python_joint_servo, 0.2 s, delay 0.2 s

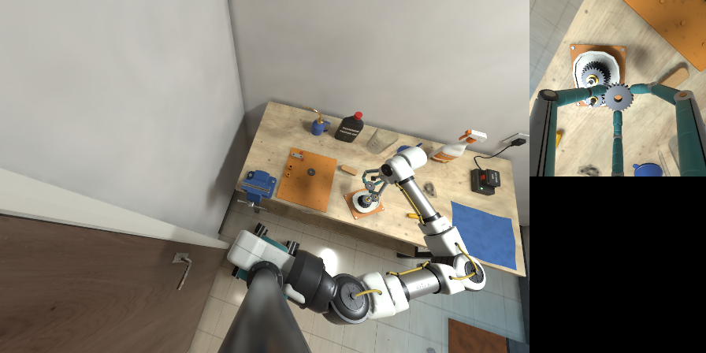R joints 72 56 -75 110 81 -94 35, 549 -291 145, 0 0 -100, 96 29 0, 44, tips 0 -27 199, 25 15 199, -25 15 199. Torso joints 498. Base. Camera 27 17 1097, 32 17 -93, 46 -89 -1
arm.servo_j([1.260, 0.985, -1.305, 1.921, 1.410, -1.635, 0.608])
arm.gripper.move(0.044)
arm.move_thumb(0.000, -0.027, 0.199)
arm.move_index(0.025, 0.015, 0.199)
arm.move_middle(-0.025, 0.015, 0.199)
torso.move(0.498)
base.move(0.000, 0.000, 0.000)

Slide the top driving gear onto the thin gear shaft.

arm.servo_j([1.249, 1.103, -1.324, 1.929, 1.412, -1.586, 0.541])
arm.gripper.move(0.029)
arm.move_thumb(0.000, -0.012, 0.195)
arm.move_index(0.011, 0.003, 0.195)
arm.move_middle(-0.010, 0.001, 0.194)
torso.move(0.496)
